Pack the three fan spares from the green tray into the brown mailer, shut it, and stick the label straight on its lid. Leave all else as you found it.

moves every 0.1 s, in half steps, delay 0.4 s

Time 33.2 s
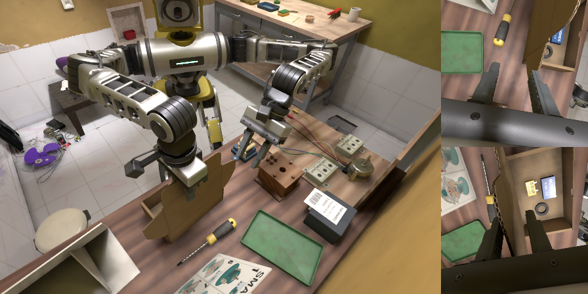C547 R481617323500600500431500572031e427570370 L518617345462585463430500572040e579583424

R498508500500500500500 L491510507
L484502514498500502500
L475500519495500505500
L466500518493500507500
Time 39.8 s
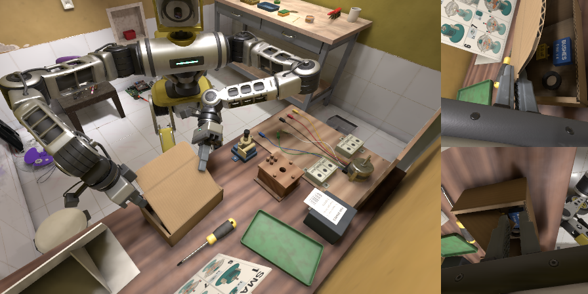C547 R450638329533594509432517571014e380584374 L487632351485546413454575547004e565591409

R490432470504498499500
R512424485504496499495
R537430511506498499500
R554444535508498499500
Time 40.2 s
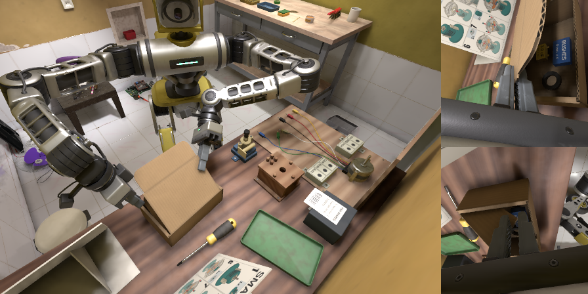C547 R448634327534594510432517571004e380584374 L487632351485546413454575548004e565590409

R562462552508496501500
R565474562508496501500
R562482568508496501500
R558484570508496501500e516482500
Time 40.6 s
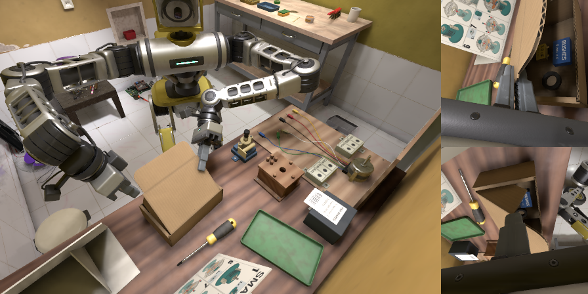C547 R451620325535593514431515571000e386578373 L487632351485546413454575548004e565590409

R552490569508498499500e514484500
R540502565506498501500e506492501
R516516546e492502503
R495524528e477508505
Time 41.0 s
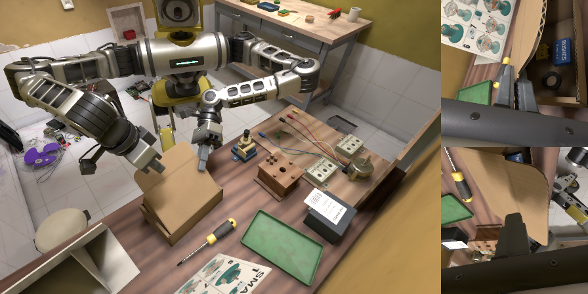C547 R466613340533592521428510569000e391575372 L487632351485546413454575548004e565590409

R482528518497500494500
R480528516493500489500
R482530514491500489500
R486534512489500491500
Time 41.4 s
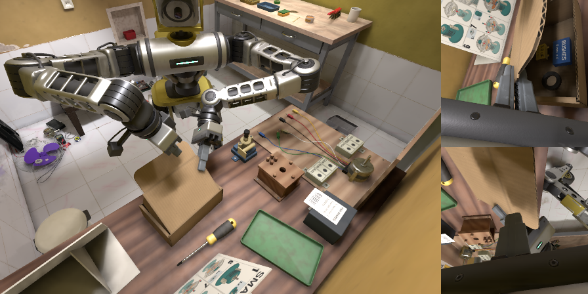C547 R473614352532591524427507568000e392573372 L487632351485546413454575548004e565590409

R491540509489500491500
R494544503491500489500 L504498497498498502500
R496546500489500489500 L502498498494498501500
R498548498487500488500 L500498500492498499500
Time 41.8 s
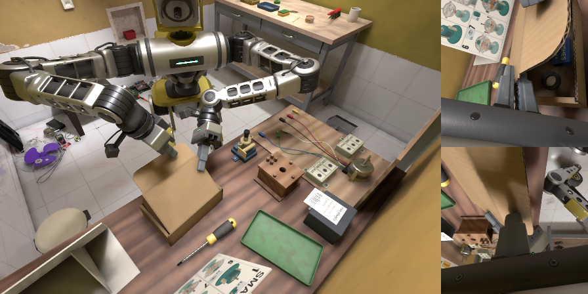C547 R470620356540590519429518568000e383576375 L486633351484547413455575548004e564590409

R503546492487500488500 L498500500492498499500
R507546489489500491500 L496498501492500499500e491498495
R512544487491500493500 L487500504490502499500e471450488
R510542487495500495500e502512496 L487502506488502497500e435394484
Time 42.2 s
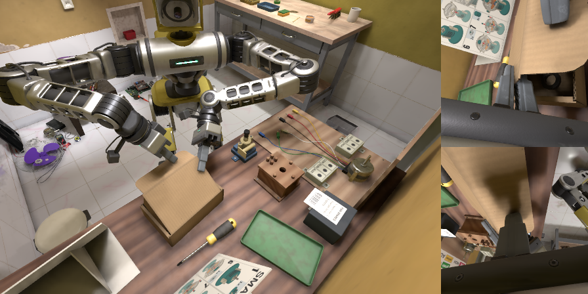C547 R469628356549587510431531566000e376581377 L487634352486545412457577546004e564590408

R505540493498500498500 L487506508485502492500e385360486
R500538498 L491510507481502488500e358382490
R496538503 L493512507480502485500e368432496
R496532503 L493512507482504486500e400476496
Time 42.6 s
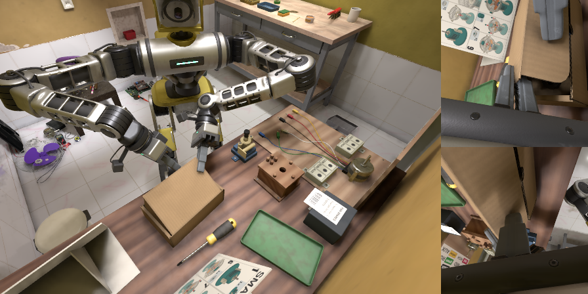C547 R471635354556583503434542563000e373586379 L486635352489540409461583541004e559586406

R498520502 L493508505487504490500e446496495
hold
hold
hold
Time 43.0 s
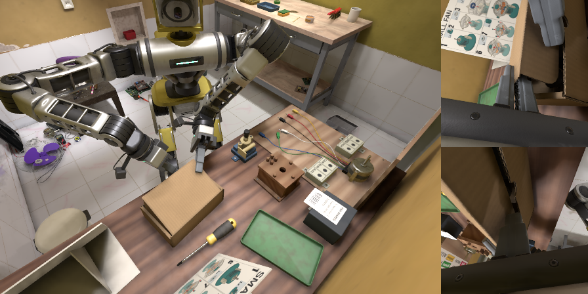C547 R470642355556583503435542563000e372588378 L485638353493530405470590531004e532563404

R491494505503500504500 L496500503496502500500
R482480514509500511500 L496502503494502497500
R482454514511500511500 Le486504498
R489434511511498511500 L500504502498500500500
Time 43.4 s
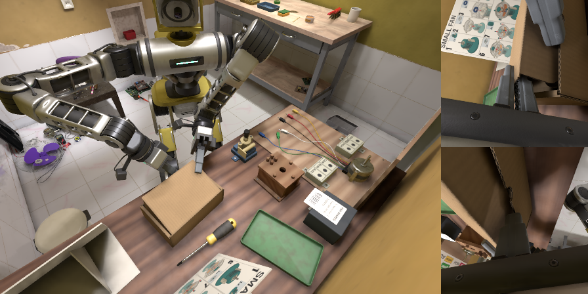C547 R470644355556583503435542563000e372589379 L485639353494526404475593527004e525563403

R505426495511500511500
R523434479511500511500
R536470466511500511500
R543510461511500511500
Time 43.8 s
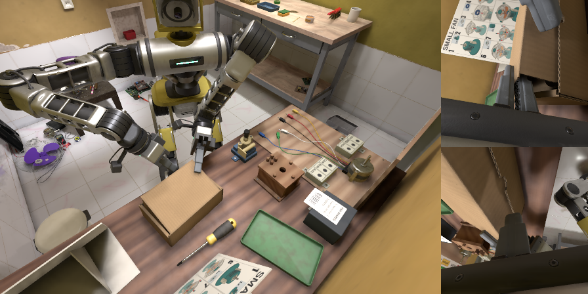C547 R467637358550586508432534565000e372586379 L484639354493524403476594525004e524563403

R530534471511500511500
R514540486507500507500e534508484
R505534495503500504500e515504494
R502522498 L500500500500500500516
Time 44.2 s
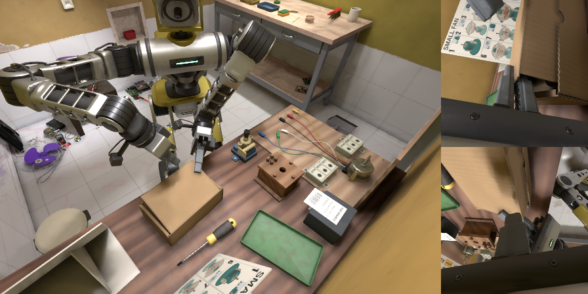C547 R471626354544589515430524567000e381580375 L484639354494523403476594524004e523563403

R500510500 L500500498506502501500
R498504500500500500500 L502498498514504500515
L507498507522504501500
L512500520524506501500
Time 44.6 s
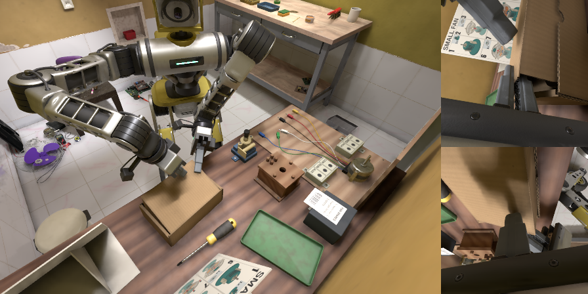C547 R475634350538590520428515568000e390581371 L484639354494523403477594524004e523564403

L516498530518506500500
L522496535510504499500
R498508502 L521492529506500501500e518476518
R496514503 L518484518504500500500e516474520
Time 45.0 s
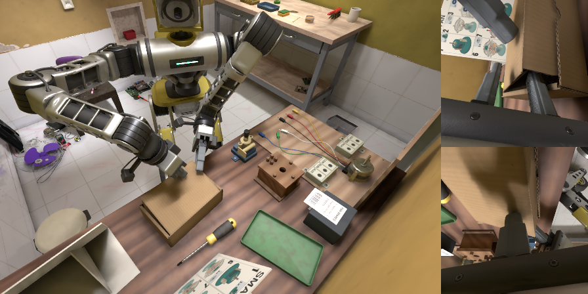C547 R476635350538590520428515568000e390582370 L485639354491534406477591535035e527559405

R496520503 L513478508506502499500e533480522
R495524505 L512474501508502499500e549488524
R495528505 L510474499508502501500e553492525
R496528503 L510474499506502501500e551494525
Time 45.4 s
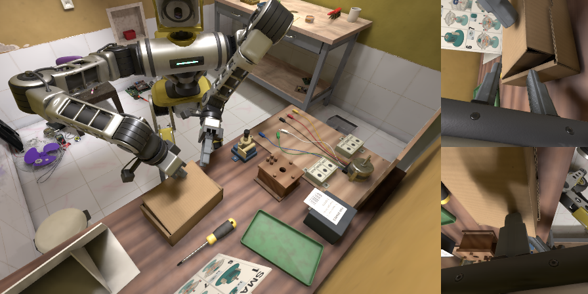C547 R475636350538590520428515568000e390582370 L489638361489543410478587544035e533554410

R496528503 L510474497506502499500e549496526
R496522501 L510474497508502499500e543498526
R498496502 L506484499e526498515
R500474500
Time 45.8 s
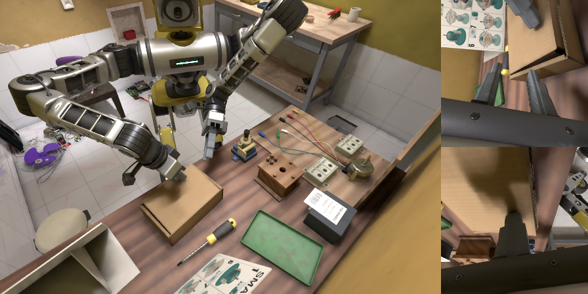C547 R474640351538590520428515568000e389584370 L492633362487547413479585549035e543550415

R500476500
hold
hold
hold
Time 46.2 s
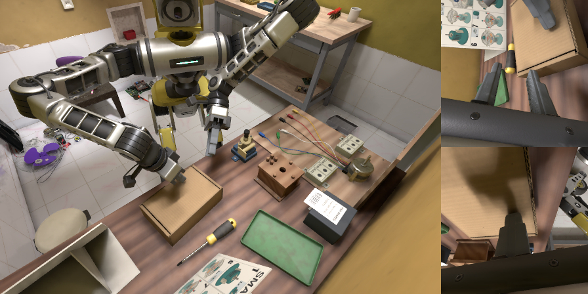C547 R474644351538590520428514568000e388585370 L494628362487551415480582553035e552549420

L535504492502496502500e553530509
L574508485503494504500e603560527
L595506480503492506500e617568547
L600498476503490506500e605568561
L602488474505488507500e592562572
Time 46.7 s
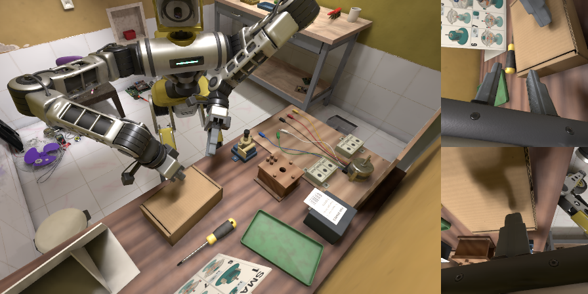C547 R474641351538590520428515568000e388584371 L494628362487551415480582553035e552549420

L602482474507486507500e573554574
R500500500 L600478476505486507500e558550570
L601480478505488507500e546546566
L603486481505488509500e533532561
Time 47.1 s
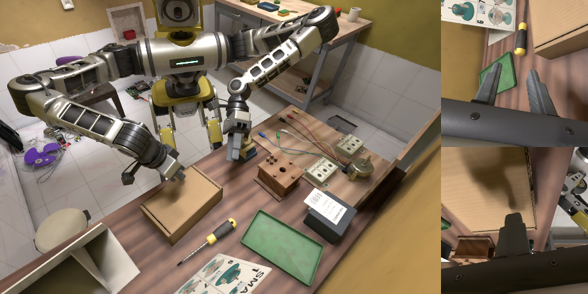C547 R474641351538590520428515568000e388584371 L513629357490553416473580554035e575563429

L603496485505488509500
L602510489505488507500
L600524492505488507500e516532536
L595538496505488507500
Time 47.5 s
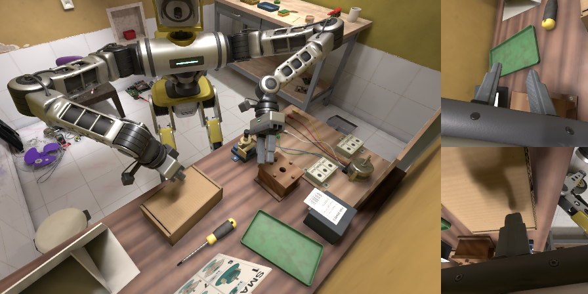C547 R474641351538590520428515568000e388584371 L535624352495556418463576554035e589574445

L591548499505490505500
L576548501503492504500e509532521
L560540501503494504500
L534522500
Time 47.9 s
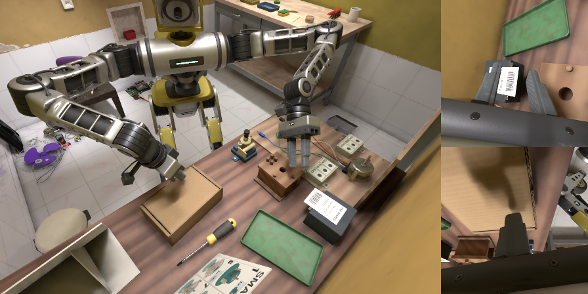C547 R474641351538590520428515568000e388584371 L558626349499559420453571553035e593580455

L510506501
hold
hold
hold
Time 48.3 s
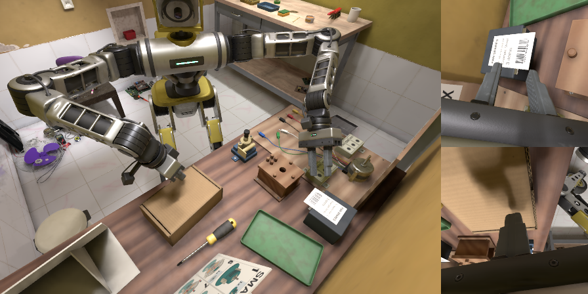C547 R474640351538590520428515568000e388584371 L575636349501562422447567552035e595586460

hold
L498500498
hold
hold
hold
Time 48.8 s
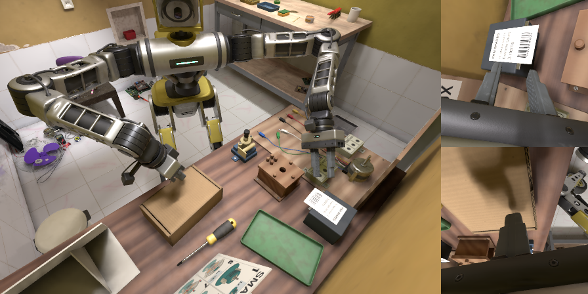C547 R474641351538590520428515568000e388584371 L576637349501562422447567552035e595587460

L500516498
L500530498500500500497
L503536494
L505534489
L502528480
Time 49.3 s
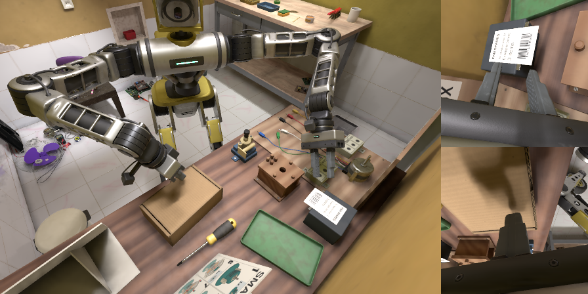C547 R474641351538590520428515568000e388584371 L576637349501562422447567552035e595587460

L499520476
L495506477
L492496481500500498489
L494488487
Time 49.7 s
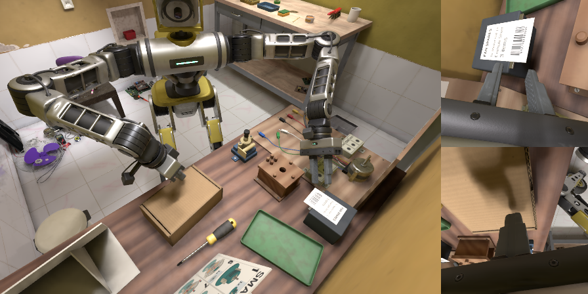C547 R474641351538590520428515568000e388584371 L577643348501562422447567552032e595589457

L493482489500500500486
L492482483
L491488479500500500496
L493486479
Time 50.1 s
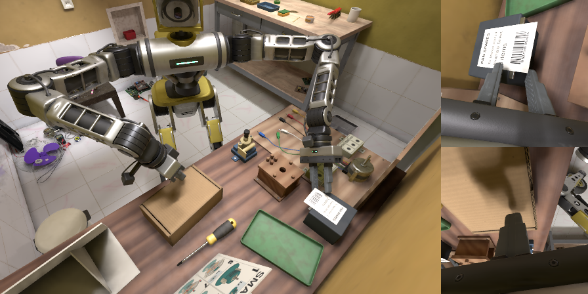C547 R474641351538590520428515568000e388584371 L576646343501562422447567552032e594589451

L494484483
L497488490
hold
L500500500
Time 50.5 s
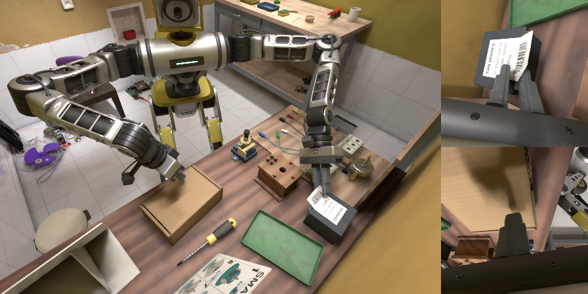C547 R474641351538590520428515568000e388584371 L574643339502562422448567553014e593587448

L498500500500500500486
hold
hold
hold
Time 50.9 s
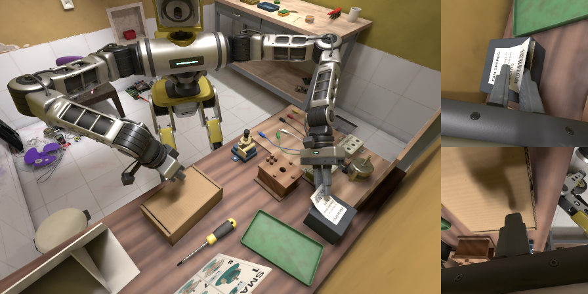C547 R474641351538590520428515568000e388584371 L573640337502562422448567553014e592586446

L500498500
L500482500e500486504
L500464500e499478508
L502456498e499480508
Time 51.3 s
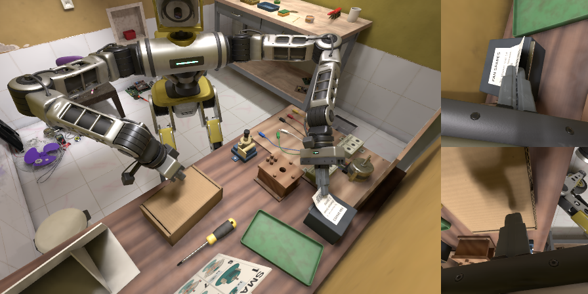C547 R474641351538590520428515568000e388584371 L573640337502562422448567553000e592586446

L504458497e498482504
L509458493
L507462493
L505476495
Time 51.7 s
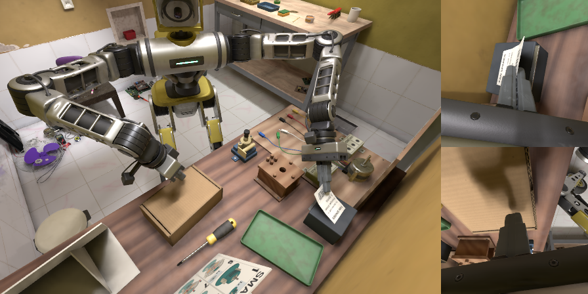C547 R474641351538590520428515568000e388584371 L573636337502562422448567552000e592584447

hold
hold
hold
hold
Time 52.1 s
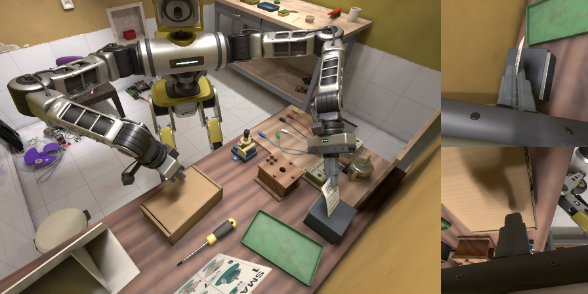C547 R474641351538590520428515568000e388584371 L575627335502562422448567553000e591580447

hold
hold
L502502500
hold
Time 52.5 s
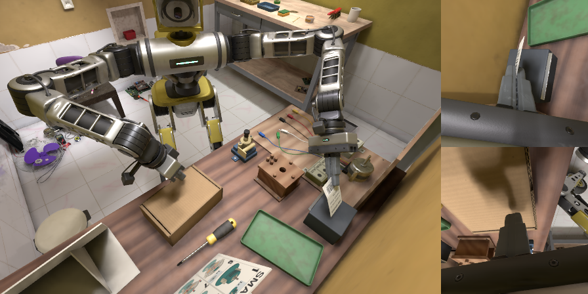C547 R474641351538590520428515568000e388584371 L575626335502562422448567553000e591580447

hold
hold
R500498486502500502500 L464496501
R499496472 L425492503498500500500
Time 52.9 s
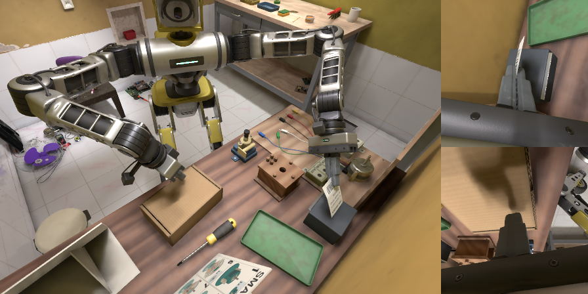C547 R474641351538590520428515568000e388584371 L575627335502562422448567553000e591580447

R500494468502500502500 L405490502
R500494470501500504500 L399490504e482482466
R498494466501500504500 L397492503498498498500e475482455
R499496464504500502500 L397492503e472480452
R499496462503500504500 L397494503
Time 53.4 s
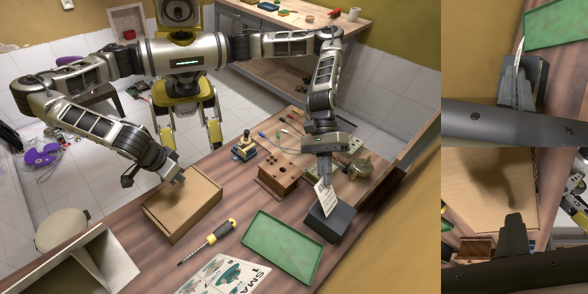C547 R474640348537591521428513568000e390584370 L567626336502562422448567552000e591580446

R499494462503500504500 L395492503
R499492462503500504500 L395496503498498500500
R497494461501500504500 L397500503e443486437
R499494462501500504500 L397502503e437484438
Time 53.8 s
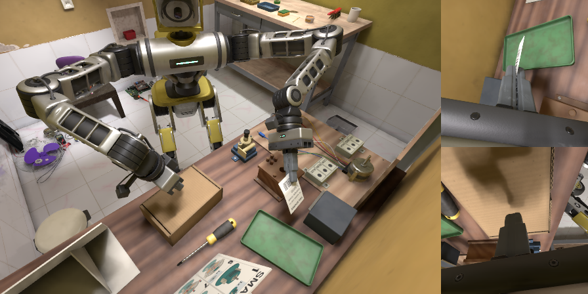C547 R473639342534591523428510568000e395584368 L547624336503561421448569551000e585576436

R499494462503500504500 L397500503498500498500e431488439
R499494462501500504500 L397504503498498498500e425494440
R499494464501500504500 L397506503e418498443
R498496468 L397506503e414500449
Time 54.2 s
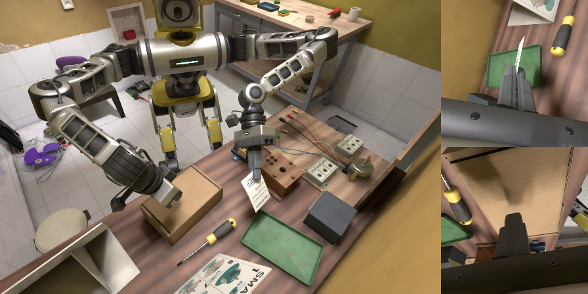C547 R473637332531592525427506568000e402585367 L521623337504560420448569550000e575573423

R499498474502500502500 L399506504498500500500e415500457
R499496476501500504500 L411504503
R499496478 L429502503
R500498486 L461502503
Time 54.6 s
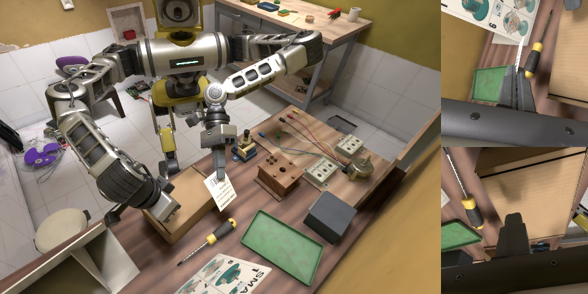C547 R472636324528592527427502568000e412586365 L498624338506560420448570549000e558571410

hold
hold
hold
L502514498
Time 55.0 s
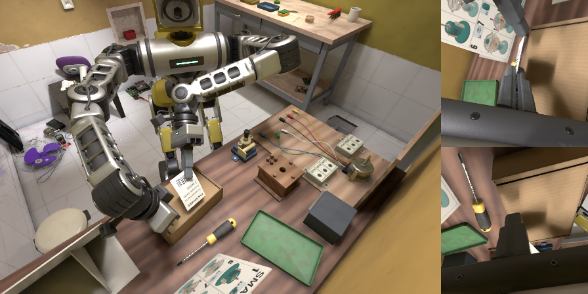C547 R472635318527592529427500568000e423587365 L478625339506559419448571548000e542571402

R500498500500498500500 L504528499500498498500
L502534502
R502500502 L495530505500500500500
R508502513 L489528511
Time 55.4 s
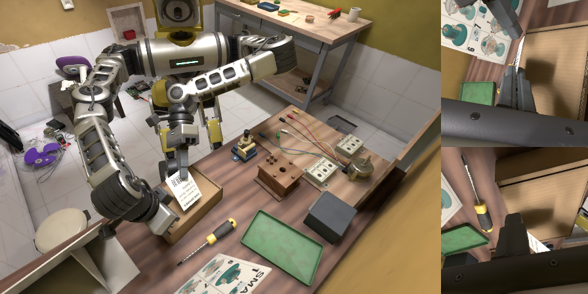C547 R472635318526592528427500568000e424587366 L477625339506559419448571548000e540572402

R513502524 L484528514
R518502531 L486524514
R522504537 L491522509
R523506541 L493520505
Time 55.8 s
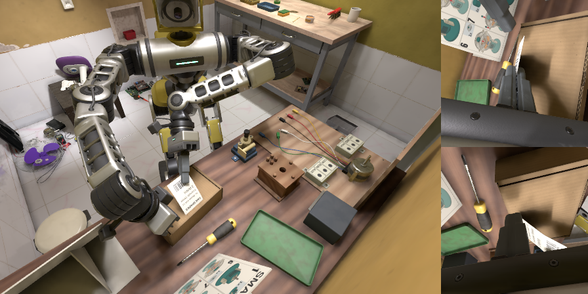C547 R472635318526592529426500568000e424587366 L477631340507559420448571548000e539575400

R521510541 L496518503
R519516543 L498520504
R517522540 L498522504
R508528529 L498518502
